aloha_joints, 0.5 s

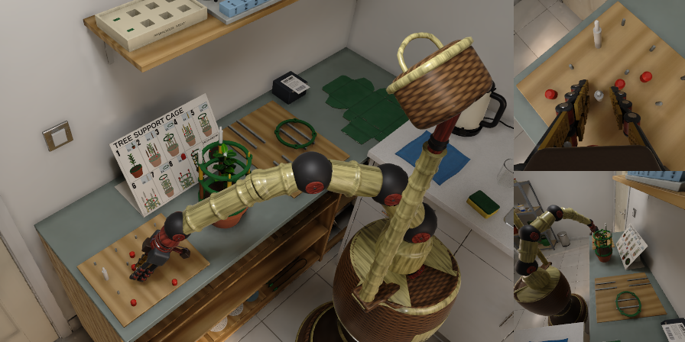R joints -63 36 29 62 -3 23 4, 423 755 63, 24 44 -87, 87 -49 0, 32. Torso joints 175. Camera -411 935 1463, 54 -39 -75, -53 -85 6
[-1.097, 0.626, 0.503, 1.090, -0.044, 0.394, 0.078, 0.24, 0.175]

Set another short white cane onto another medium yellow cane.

[-1.097, 0.656, 0.506, 1.072, -0.047, 0.373, 0.081, 0.24, 0.175]
